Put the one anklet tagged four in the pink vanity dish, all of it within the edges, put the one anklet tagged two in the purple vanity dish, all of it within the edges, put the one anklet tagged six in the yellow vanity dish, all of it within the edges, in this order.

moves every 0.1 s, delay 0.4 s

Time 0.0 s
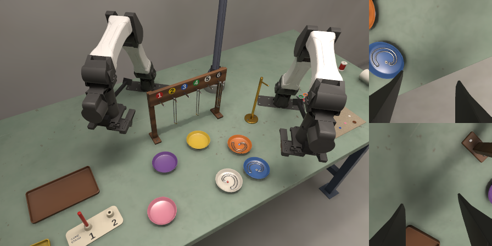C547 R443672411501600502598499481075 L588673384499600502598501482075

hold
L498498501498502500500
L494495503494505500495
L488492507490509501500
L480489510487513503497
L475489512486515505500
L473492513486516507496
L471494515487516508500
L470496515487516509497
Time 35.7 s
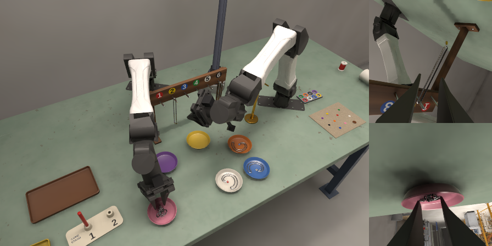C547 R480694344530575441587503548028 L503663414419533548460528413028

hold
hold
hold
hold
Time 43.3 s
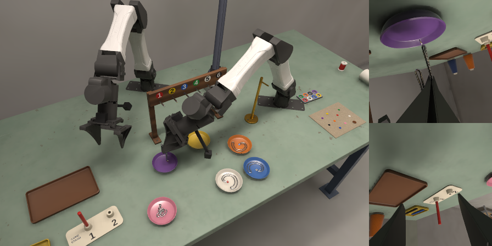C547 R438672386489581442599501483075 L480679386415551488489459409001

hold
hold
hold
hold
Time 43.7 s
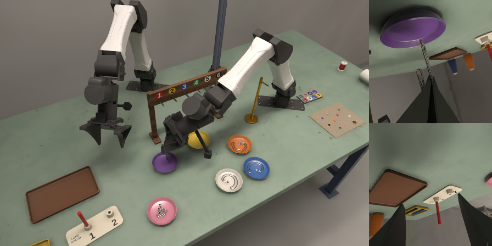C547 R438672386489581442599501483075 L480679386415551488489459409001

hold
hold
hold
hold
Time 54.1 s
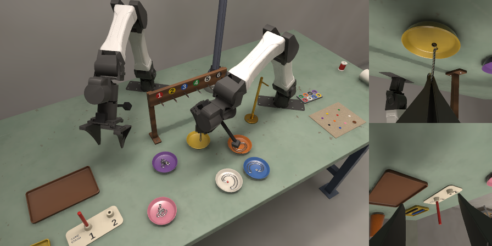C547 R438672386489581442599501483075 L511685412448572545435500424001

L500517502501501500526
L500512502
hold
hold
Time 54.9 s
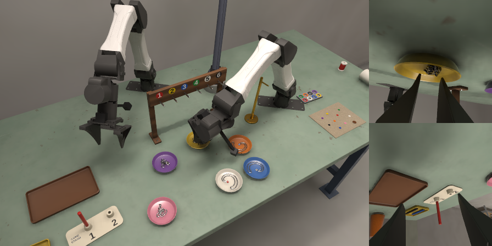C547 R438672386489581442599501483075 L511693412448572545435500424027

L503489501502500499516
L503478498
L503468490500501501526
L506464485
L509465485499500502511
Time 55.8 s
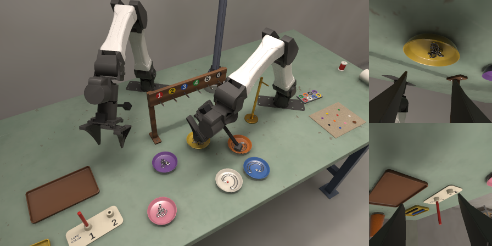C547 R438672386489581442599501483075 L515681408449573547434502425075

hold
hold
hold
hold
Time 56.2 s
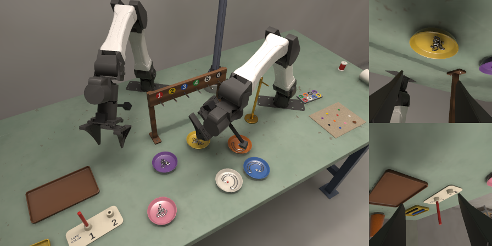C547 R438672386489581442599501483075 L517678408450573547434504425075

hold
hold
hold
hold
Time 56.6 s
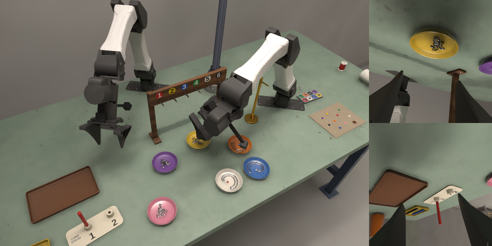C547 R438672386489581442599501483075 L517678408450573547434504425075

hold
hold
hold
hold
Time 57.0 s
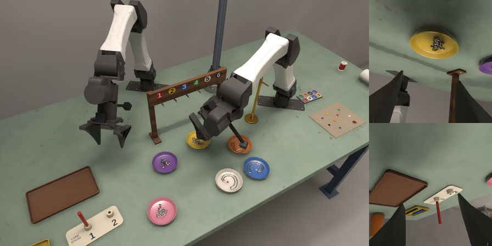C547 R438672386489581442599501483075 L517678408450573547434504425075

done
